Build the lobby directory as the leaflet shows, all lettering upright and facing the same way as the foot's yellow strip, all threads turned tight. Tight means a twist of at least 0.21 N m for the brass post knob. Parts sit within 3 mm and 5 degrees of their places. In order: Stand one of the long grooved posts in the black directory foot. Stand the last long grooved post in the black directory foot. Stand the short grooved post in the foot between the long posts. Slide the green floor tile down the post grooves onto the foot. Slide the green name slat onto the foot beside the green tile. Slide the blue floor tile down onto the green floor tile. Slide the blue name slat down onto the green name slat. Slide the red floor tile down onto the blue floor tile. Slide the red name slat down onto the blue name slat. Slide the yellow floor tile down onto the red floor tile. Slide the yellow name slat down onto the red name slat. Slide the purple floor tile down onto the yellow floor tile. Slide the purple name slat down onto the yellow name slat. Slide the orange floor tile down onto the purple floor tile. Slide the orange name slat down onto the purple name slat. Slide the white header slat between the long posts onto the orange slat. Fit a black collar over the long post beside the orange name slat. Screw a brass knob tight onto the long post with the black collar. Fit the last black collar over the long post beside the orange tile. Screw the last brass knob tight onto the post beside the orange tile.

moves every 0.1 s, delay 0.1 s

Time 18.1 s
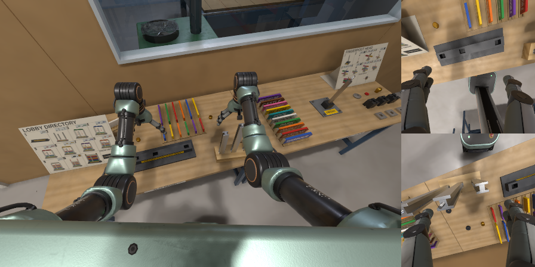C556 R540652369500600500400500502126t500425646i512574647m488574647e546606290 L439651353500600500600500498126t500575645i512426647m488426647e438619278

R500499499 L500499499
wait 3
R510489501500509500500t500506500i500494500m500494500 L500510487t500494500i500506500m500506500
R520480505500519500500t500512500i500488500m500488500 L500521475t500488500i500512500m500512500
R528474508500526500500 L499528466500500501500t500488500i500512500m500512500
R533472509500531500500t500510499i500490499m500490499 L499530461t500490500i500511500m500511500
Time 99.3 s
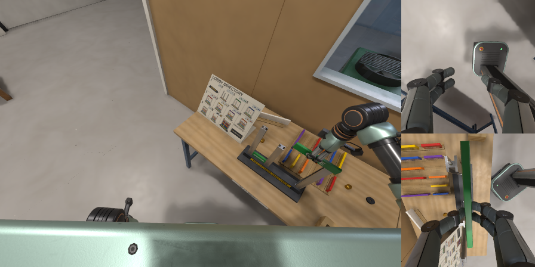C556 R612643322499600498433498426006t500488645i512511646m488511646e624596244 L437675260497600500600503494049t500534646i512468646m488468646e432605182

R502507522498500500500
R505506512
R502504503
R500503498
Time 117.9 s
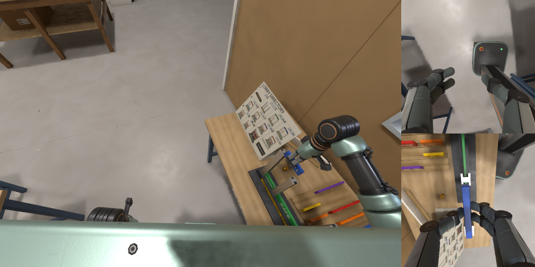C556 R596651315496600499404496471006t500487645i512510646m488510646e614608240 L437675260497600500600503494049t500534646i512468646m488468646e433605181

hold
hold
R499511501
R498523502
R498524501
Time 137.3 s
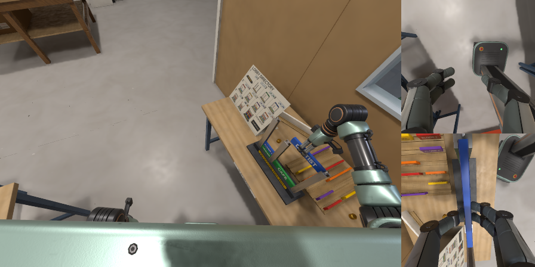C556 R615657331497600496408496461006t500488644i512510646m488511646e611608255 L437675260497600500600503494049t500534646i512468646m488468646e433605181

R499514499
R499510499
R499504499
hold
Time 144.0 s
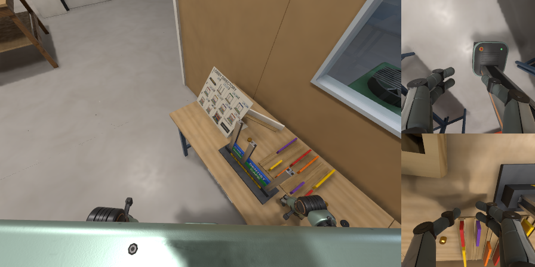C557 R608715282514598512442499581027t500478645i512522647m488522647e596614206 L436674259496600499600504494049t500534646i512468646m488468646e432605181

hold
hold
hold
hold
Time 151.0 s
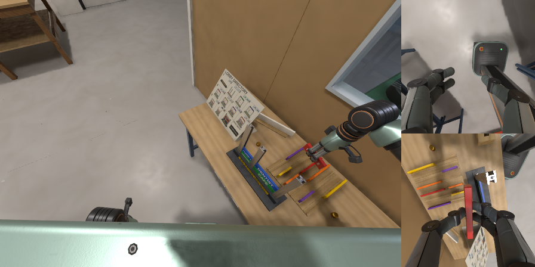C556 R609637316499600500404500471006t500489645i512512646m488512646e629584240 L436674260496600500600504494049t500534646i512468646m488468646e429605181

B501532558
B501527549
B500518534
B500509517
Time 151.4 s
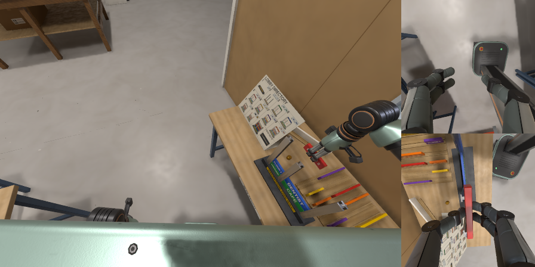C556 R611636316500600500404500471006t500489645i512512646m488512646e632584241 L438675259497600500600503494049t500534646i512468646m488468646e434605179

R503500499
hold
hold
hold
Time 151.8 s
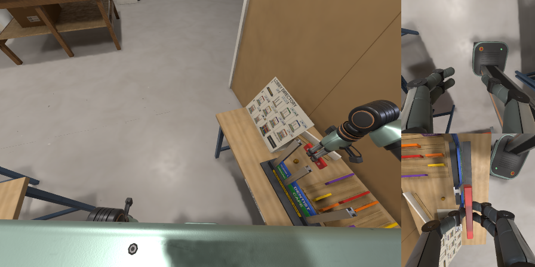C556 R610637316500600500404500471006t500489645i512512646m488512646e631584240 L437675260497600500600503494049t500534646i512468646m488468646e433605181

hold
hold
hold
hold
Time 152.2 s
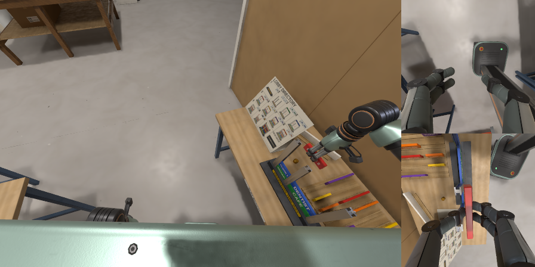C556 R610637316500600500404500471006t500489645i512512646m488512646e631584240 L437675260497600500600503494049t500534646i512468646m488468646e433605181

hold
R500506500
R499513501
R498513501
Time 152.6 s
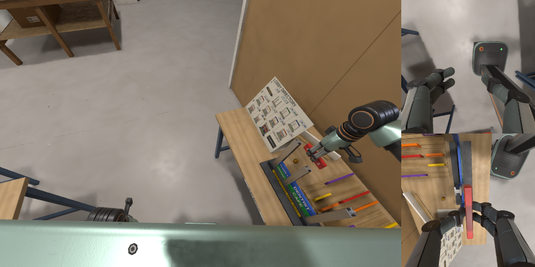C556 R610638317500600500404500471006t500489645i512512646m488512646e630586240 L437675260497600500600503494049t500534646i512468646m488468646e432605181

R498511501
R499506500
Rt500522488i500481491m500480490
hold
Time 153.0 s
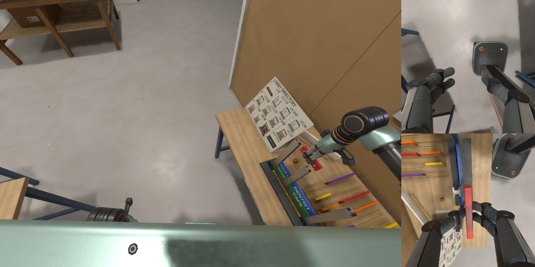C556 R610643317500600500404500471006t500489645i512512646m488512646e627591240 L437675260497600500600503494049t500534646i512468646m488468646e433605181

hold
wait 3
R499498499
hold
hold
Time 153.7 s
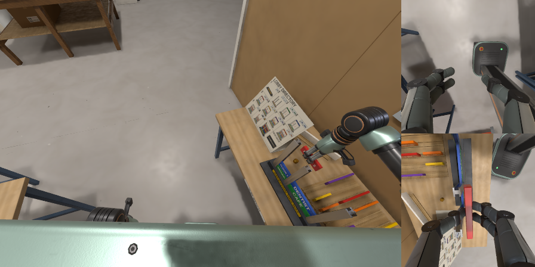C556 R610643317500600500404500471006t500489645i512512646m488512646e627591240 L437675260497600500600503494049t500534646i512468646m488468646e433605181

hold
R507503514499500501500
R514507526499500503500
R512507527499499503500
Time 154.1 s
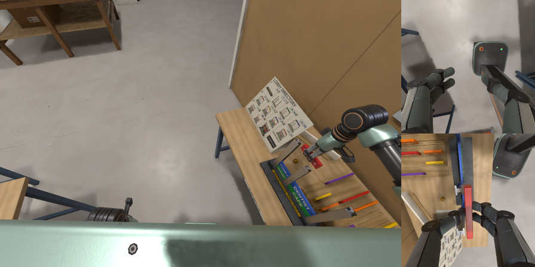C556 R612644321498600500404498471006t500489645i512512646m488512646e625594242 L437675260497600500600503494049t500534646i512468646m488468646e433605182

R510505521499499502500
R505504511
R501503502
R499503498
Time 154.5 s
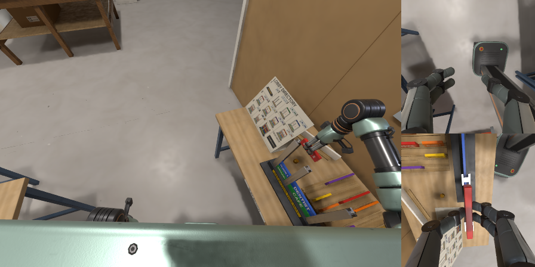C556 R616647328495600498405495470006t500489645i512512646m488512646e618601250 L437675259497600500600503494049t500534646i512468646m488468646e433605181

R499504498
R499506498
R499507499
R499505500
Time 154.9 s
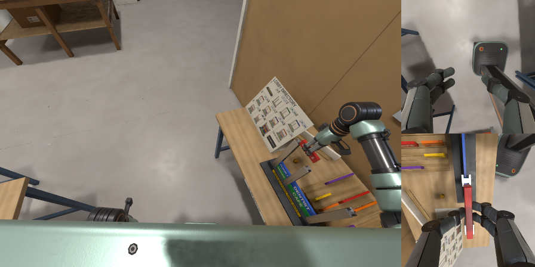C556 R616650328495600498405495471006t500489645i512512646m488512646e617603251 L437675260497600500600503494049t500534646i512468646m488468646e433605181

hold
hold
hold
R499510501
R498522502
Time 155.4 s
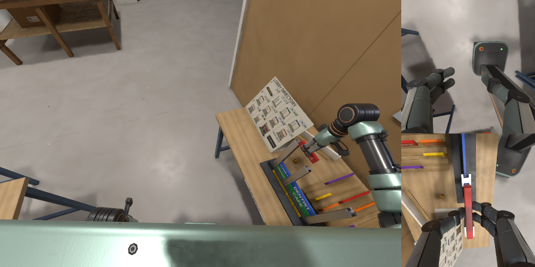C556 R616651328495600498405495471006t500489645i512512646m488512646e617603250 L437675260497600500600503494049t500534646i512468646m488468646e433605181

R498524501
R499519500
R499515499
R499511499
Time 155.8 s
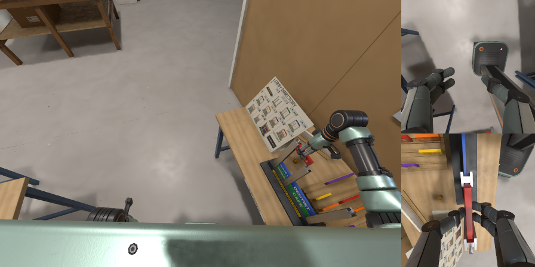C556 R616660329495600498405495471006t500489645i512512646m488512646e612608251 L437675259497600500600503494049t500534646i512468646m488468646e433605181

R499505499
hold
hold
R499509499501500499500t500517492i500485493m500484493
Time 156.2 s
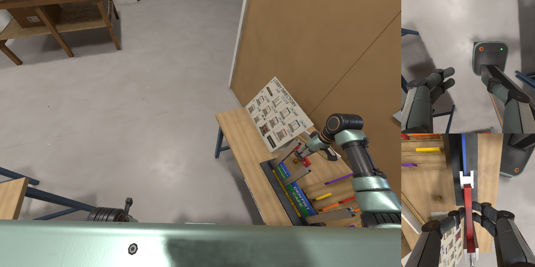C556 R616664329495600498405495471006t500489645i512512646m488512646e611609251 L437675260497600500600503494049t500534646i512468646m488468646e433605181

R499520498501500497500t500513494i500488495m500487495
R498526498502500493500t500511496i500490496m500490496
R498528498504500489500t500509497i500492497m500491497
R497528498504500487500t500508497i500493497m500492497
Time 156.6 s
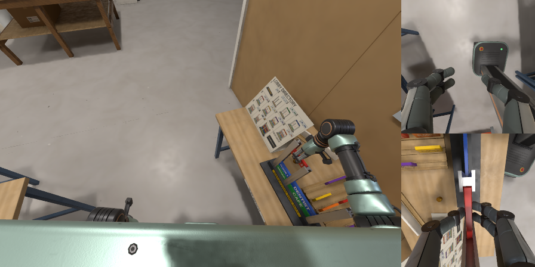C556 R616671329501600500404501470006t500488645i512512646m488512646e607612250 L437675260497600500600503494049t500534646i512468646m488468646e433605181

R497528498504500486500t500507497i500494498m500493497
R497528499504500486500t500507497i500495498m500494498
R498530499504500487500i500496499m500495498
R499528500503500491500t500507497i500497499m500496499
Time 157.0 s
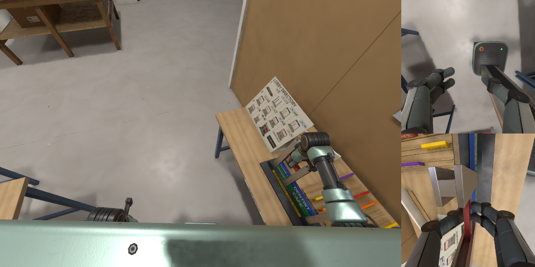C556 R615685328520598506407521471008t500486646i512511646m488511646e596620246 L437675260497600500600503494049t500534646i512468646m488468646e433605181

R499527499502500495500m500497499
R500520499
R500512499
R500505500t500507498
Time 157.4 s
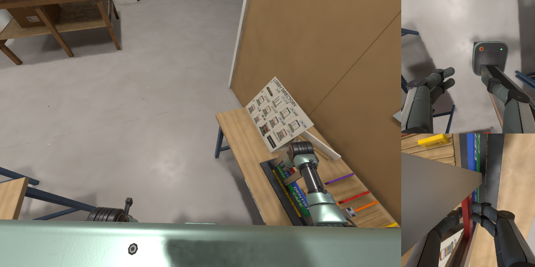C556 R615696328529595508409530472008t500486646i512512646m488512646e589623246 L437675260497600500600503494049t500534646i512468646m488468646e433605181

Ri500497500
hold
Ri500497499
hold
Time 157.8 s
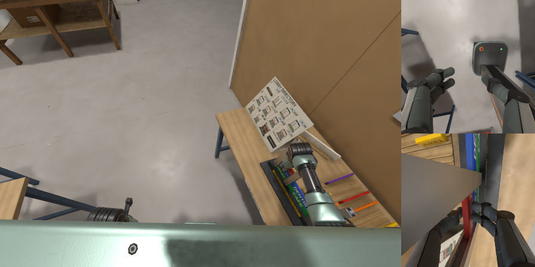C556 R615697328529595509409530472008t500486647i512512646m488512646e588623247 L437675260497600500600503494049t500534646i512468646m488468646e433605181

hold
hold
R501500500
hold
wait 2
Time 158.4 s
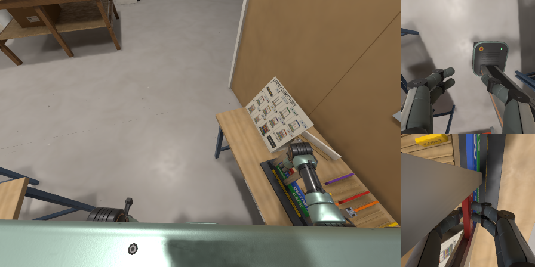C556 R616697329529595509409530472008t500487647i512513646m488512646e588623247 L437675260497600500600503494049t500534646i512468646m488468646e433605181

Rt500506497i500497499m500497499
R500498500t500502499i500499500m500499500
Rt500499500i500501500m500501500
R500495499t500498500i500502500m500502500
R498483499t500497500i500503500m500503500
R492473497t500496500i500504500m500504500
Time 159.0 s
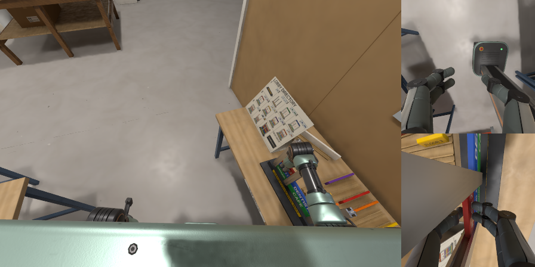C556 R616696328529595509409530472012t500485647i512515646m488514646e589623246 L437675260497600500600503494049t500534646i512468646m488468646e433605181

R473480490500501500500t500491499i500508500m500508500
R457492484500504501500t500493499i500505500m500505500
R462502481499514504500m500504500
R475507480499525506500i500501500
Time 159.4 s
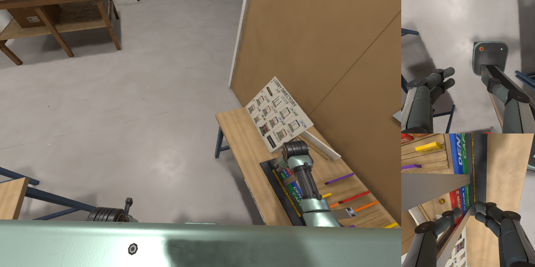C556 R603689324528596508407529477026t500477646i512521646m488520646e585625241 L437675260497600500600503494049t500534646i512468646m488468646e433605181

R489509477500531507500t500500499
R500507473500532507500t500501500
R509503468501531507500
R515499465502531507500
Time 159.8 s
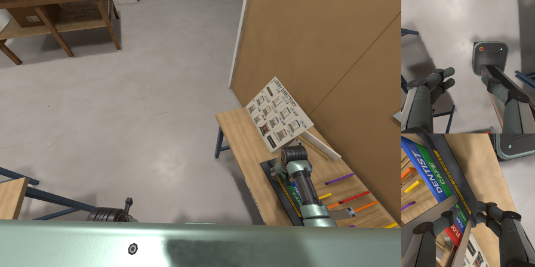C556 R599692313519598497404519521027t500477645i512521646m488521646e584626237 L437675259497600500600503494049t500534646i512468646m488468646e433605181

R520497467503531507500
R524496470504532507500
R527495476504531506500
R529494480504530506500
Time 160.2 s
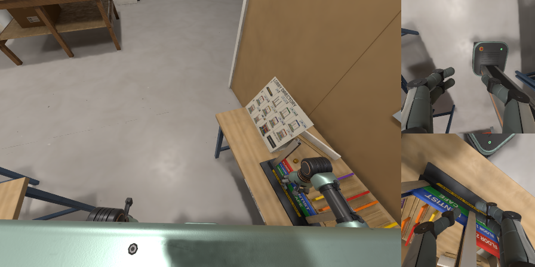C556 R608691300507600496423508563026t500478646i512521646m488521646e602616226 L437675260497600500600503494049t500534646i512468646m488468646e433605182

R527494484504526505500
R522495488504521503500
R512497493502512502500
R502498498500504501500
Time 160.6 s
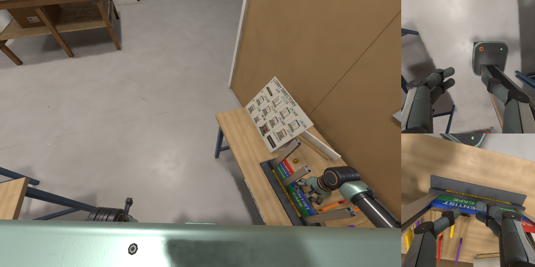C556 R619689293501600500450500586026t500478646i512521646m488521646e618601220 L437675260497600500600503494049t500534646i512468646m488468646e432605181

hold
hold
hold
hold
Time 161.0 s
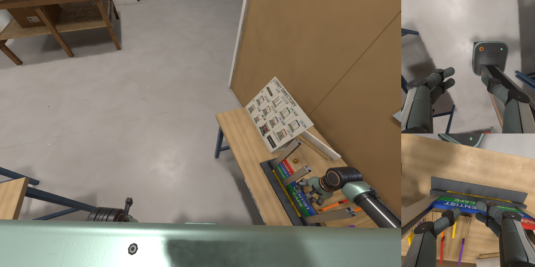C556 R619689293500600500451500587026t500478646i512521646m488521646e620599220 L437675260497600500600503494049t500534646i512468646m488468646e433605181

B502497499
B506490495
B512480489
B518470483
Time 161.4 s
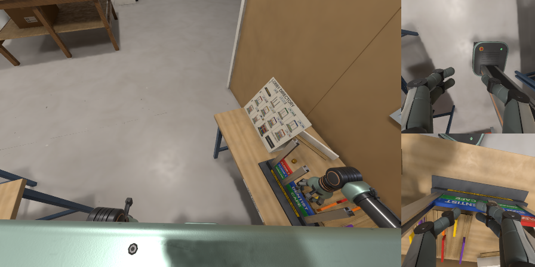C556 R620689294500600500451500587026t500478646i512521646m488521646e620600221 L438675260497600500600503494049t500534646i512468646m488468646e434605182

B524459478
B527452475
B529449472
R501500499 B532445470
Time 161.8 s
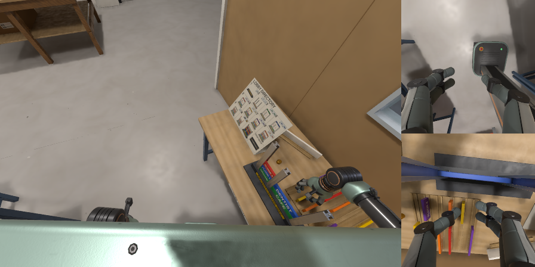C556 R619689293500600500451500587026t500478646i512521646m488521646e617600220 L437675260497600500600503494049t500534646i512468646m488468646e431605179

B532444470
B530446471
B527452474
B525458476
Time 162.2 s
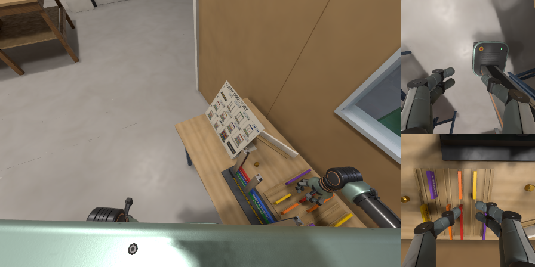C556 R619690293500600499451500587026t500478646i512521646m488521646e616599219 L437675259497600500600503494049t500534646i512468646m488468646e430605178

B521466481
B515475486
B508485492
hold
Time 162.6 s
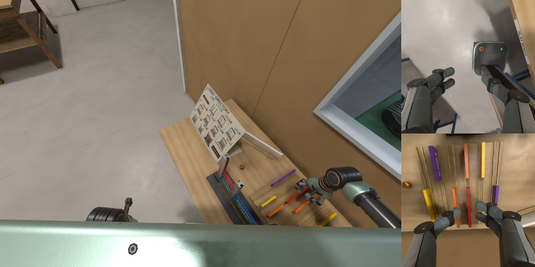C556 R618690292500600499451500587026t500478646i512521646m488521646e617599219 L436674259496600500600504494049t500534646i512468646m488468646e430605180

hold
hold
hold
hold
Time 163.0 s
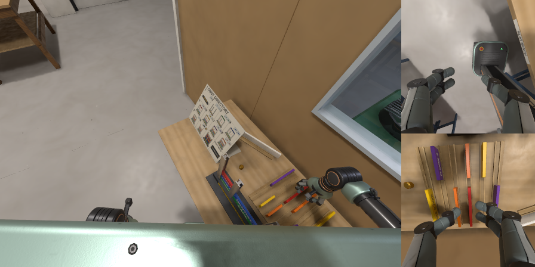C556 R619689293500600500451500587026t500478646i512521646m488521646e621599221 L437675260497600500600503494049t500534646i512468646m488468646e433605182

hold
hold
hold
hold
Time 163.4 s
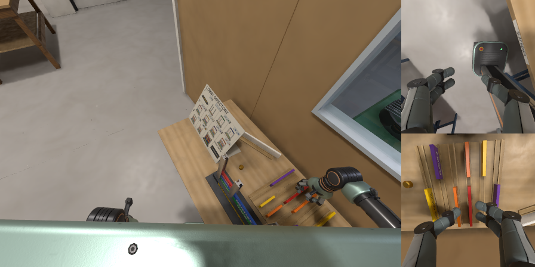C556 R619690293500600500451500587026t500478646i512521646m488521646e619599220 L437675259497600500600503494049t500534646i512468646m488468646e432605181

R505508504
R513520509
R519530514
R523535517
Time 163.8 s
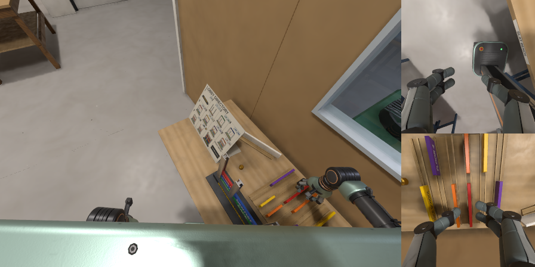C556 R623695296500600500451500587026t500478646i512521646m488521646e617604223 L437675260497600500600503494049t500534646i512468646m488468646e433605182

R523536517
R521533515
R515525511501499499500
R510517507
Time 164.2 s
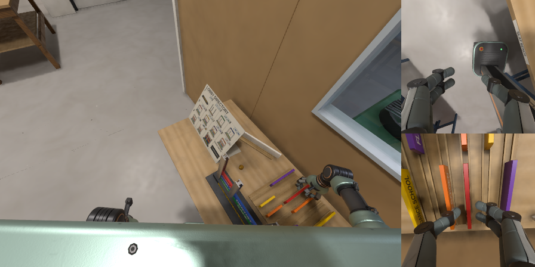C556 R633711302499600499451500587026t500478646i512521646m488521646e607613237 L437675260497600500600503494049t500534646i512468646m488468646e433605181

R506509503
hold
hold
hold
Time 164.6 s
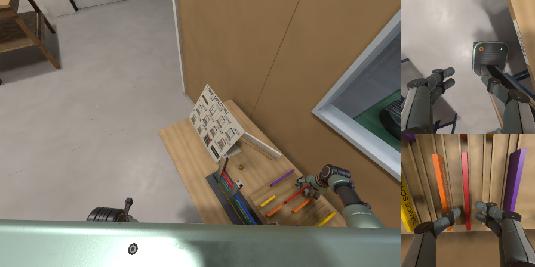C556 R635714304500600500450500587026t500478646i512521646m488521646e605615243 L437675260497600500600503494049t500534646i512468646m488468646e433605181

hold
R501512499t500503500i500497500m500497500
R502524498t500503499i500498500m500499500
R501525499t500502500i500498500m500498500
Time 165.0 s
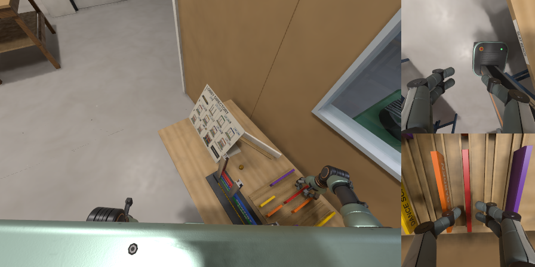C556 R636718304500600500450500587024t500479646i512520646m488520646e604615245 L437675260497600500600503494049t500534646i512468646m488468646e433605181

R500519500t500503499i500499500
R499510500t500501500
R499502499t500503500i500498500m500498500
Rt500499500i500501500m500501500
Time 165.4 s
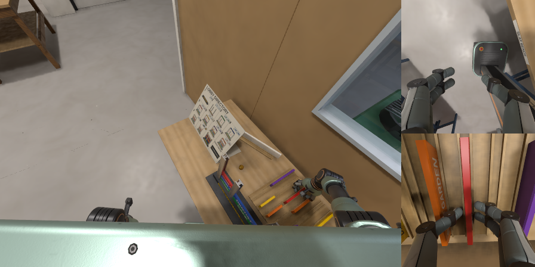C556 R636725303500600500450500587021t500481645i512519646m488519646e600616253 L437675259497600500600503494049t500534646i512468646m488468646e433605181

Ri500500501m500499500
hold
hold
R499500501500501500500t500503501i500495500m500497501
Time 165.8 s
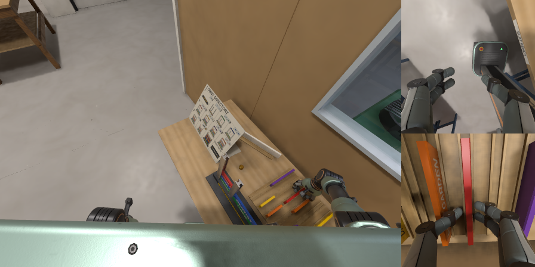C556 R636725303500600500450500587021t500480645i512519647m488518646e600616253 L437675260497600500600503494049t500534646i512468646m488468646e433605181

R499501501t500504500i500494499m500496500
Rt500504500i500494499m500496500
R499498500t500505500i500494500m500495500
R499498500t500505500i500495500m500495500
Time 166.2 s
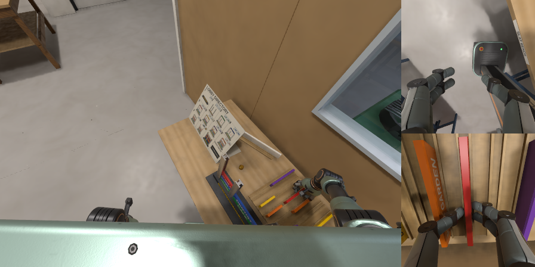C556 R636726304500600500451500587013t500484645i512514646m488515646e600616254 L437675260497600500600503494049t500534646i512468646m488468646e433605181

Ri500495500m500495500
Rt500499500i500500499m500498500
R500497500t500509496i500492497m500493497
R500489499t500519491i500485493m500487494
R500478499t500526486i500480491m500482491
